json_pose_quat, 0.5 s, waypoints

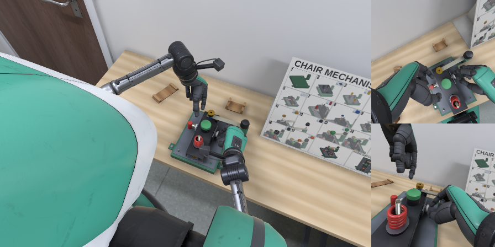R 476 -83 870, 38 44 -81, 92 -10 37, 2, tips 15 34 124, 16 59 126, 6 43 74, -10 40 66, -21 39 59. L 491 6 955, -48 -26 -84, -87 0 50, 28, tips 15 -17 124, 15 -77 125, 6 -43 74, -10 -40 66, -21 -39 60. Base. Camera 9 -166 1664, 49 23 -84, 41 -91 -1
{"right": {"position": [0.476, -0.083, 0.870], "rotation": [0.025, -0.676, -0.671, -0.305], "gripper": 0.002, "thumb": [0.015, 0.034, 0.124], "index": [0.016, 0.059, 0.126], "middle": [0.006, 0.043, 0.074], "ring": [-0.010, 0.040, 0.066], "little": [-0.021, 0.039, 0.059]}, "left": {"position": [0.491, 0.006, 0.955], "rotation": [0.272, 0.701, -0.652, -0.092], "gripper": 0.028, "thumb": [0.015, -0.017, 0.124], "index": [0.015, -0.077, 0.125], "middle": [0.006, -0.043, 0.074], "ring": [-0.010, -0.040, 0.066], "little": [-0.021, -0.039, 0.060]}, "base": [0.000, 0.000, 0.000]}

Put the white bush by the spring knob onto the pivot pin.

{"right": {"position": [0.477, -0.073, 0.870], "gripper": 0.004, "thumb": [0.015, 0.033, 0.125], "index": [0.016, 0.060, 0.126], "ring": [-0.010, 0.040, 0.067], "little": [-0.021, 0.039, 0.060]}, "left": {"gripper": 0.029, "thumb": [0.016, -0.017, 0.124], "middle": [0.006, -0.043, 0.073], "little": [-0.021, -0.040, 0.060]}}
